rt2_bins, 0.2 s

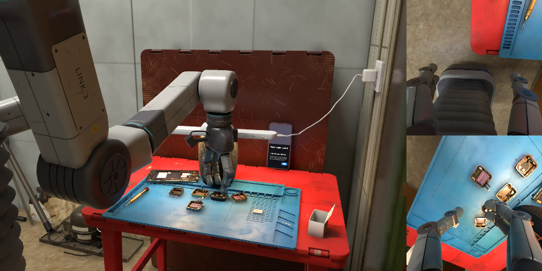R 558 -365 68, 0 0 -100, 77 64 0, 39, tips 0 -29 146, 12 27 147, -12 27 147. L 411 -51 60, -1 0 -100, 0 -100 0, 126, tips 0 75 145, 12 -74 147, -12 -74 147. Camera -197 -550 419, 92 27 -28, 28 -96 0

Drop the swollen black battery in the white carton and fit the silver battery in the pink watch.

0 128 106 126 128 130 88 177 128 128 128 128 128 128 128 128 128 128 128 128 128 128 128 0 128 128 128 128 128 128 128 128 128
